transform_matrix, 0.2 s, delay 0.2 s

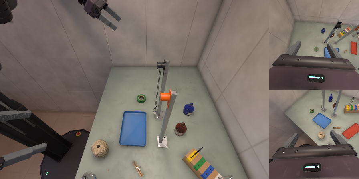R 411 2 1167, 19 72 -67, 93 -36 -12, 110. L 402 475 1278, 68 27 -68, 36 -93 -1, 92. Camera 727 0 1455, -33 60 -73, 90 43 -5
right matrix: 0.326 0.926 0.191 0.411 0.599 -0.359 0.716 0.002 0.732 -0.119 -0.671 1.167; gripper: 0.110
left matrix: 0.636 0.359 0.683 0.402 0.233 -0.933 0.273 0.475 0.736 -0.014 -0.677 1.278; gripper: 0.092

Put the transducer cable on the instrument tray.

right matrix: 0.326 0.926 0.191 0.413 0.598 -0.359 0.717 0.002 0.732 -0.120 -0.671 1.167
left matrix: 0.626 0.351 0.696 0.448 0.229 -0.936 0.265 0.438 0.745 -0.007 -0.667 1.201; gripper: 0.056
